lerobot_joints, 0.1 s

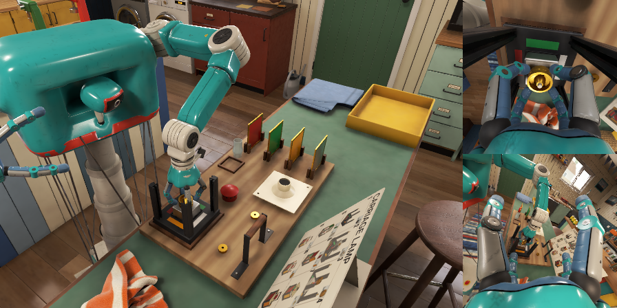R joints 35 44 5 103 128 -80 62, 416 -215 1273, -4 100 -7, 97 2 -26, 126, tips 0 -73 123, 72 0 123, 0 72 123, -72 0 123. L joints 98 29 -104 90 -77 61 139, 444 59 969, -1 -1 -100, 42 91 -2, 46, tips 0 29 123, 29 0 123, 0 -30 123, -30 0 124. Torso joints 531. Camera 1014 -299 1628, -59 54 -60, 67 74 2
{"right_j1.pos": 35.0, "right_j2.pos": 44.5, "right_j3.pos": 5.0, "right_j4.pos": 103.3, "right_j5.pos": 128.2, "right_j6.pos": -79.9, "right_j7.pos": 62.3, "right_grip.pos": 100, "right_thumb_x.pos": 0.0, "right_thumb_y.pos": -72.6, "right_thumb_z.pos": 123.2, "right_index_x.pos": 72.4, "right_index_y.pos": 0.0, "right_index_z.pos": 123.3, "right_middle_x.pos": 0.0, "right_middle_y.pos": 72.4, "right_middle_z.pos": 123.3, "right_ring_x.pos": -72.4, "right_ring_y.pos": 0.0, "right_ring_z.pos": 123.3, "left_j1.pos": 97.6, "left_j2.pos": 29.2, "left_j3.pos": -103.6, "left_j4.pos": 90.0, "left_j5.pos": -77.4, "left_j6.pos": 60.8, "left_j7.pos": 139.4, "left_grip.pos": 36, "left_thumb_x.pos": 0.0, "left_thumb_y.pos": 29.3, "left_thumb_z.pos": 123.1, "left_index_x.pos": 29.2, "left_index_y.pos": 0.0, "left_index_z.pos": 123.2, "left_middle_x.pos": 0.0, "left_middle_y.pos": -29.6, "left_middle_z.pos": 123.2, "left_ring_x.pos": -29.9, "left_ring_y.pos": 0.0, "left_ring_z.pos": 123.5, "t1.pos": 531.1}

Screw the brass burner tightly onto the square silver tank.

{"right_j1.pos": 35.0, "right_j2.pos": 44.5, "right_j3.pos": 5.0, "right_j4.pos": 103.3, "right_j5.pos": 128.2, "right_j6.pos": -79.9, "right_j7.pos": 62.3, "right_grip.pos": 100, "right_thumb_x.pos": 0.0, "right_thumb_y.pos": -72.5, "right_thumb_z.pos": 123.2, "right_index_x.pos": 72.3, "right_index_y.pos": 0.0, "right_index_z.pos": 123.3, "right_middle_x.pos": 0.0, "right_middle_y.pos": 72.3, "right_middle_z.pos": 123.3, "right_ring_x.pos": -72.3, "right_ring_y.pos": 0.0, "right_ring_z.pos": 123.3, "left_j1.pos": 98.2, "left_j2.pos": 29.0, "left_j3.pos": -104.5, "left_j4.pos": 90.0, "left_j5.pos": -76.8, "left_j6.pos": 60.0, "left_j7.pos": 151.4, "left_grip.pos": 32, "left_thumb_x.pos": 0.0, "left_thumb_y.pos": 24.3, "left_thumb_z.pos": 123.1, "left_index_x.pos": 24.2, "left_index_y.pos": 0.0, "left_index_z.pos": 123.2, "left_middle_x.pos": 0.0, "left_middle_y.pos": -24.6, "left_middle_z.pos": 123.1, "left_ring_x.pos": -23.9, "left_ring_y.pos": 0.0, "left_ring_z.pos": 123.5, "t1.pos": 531.1}
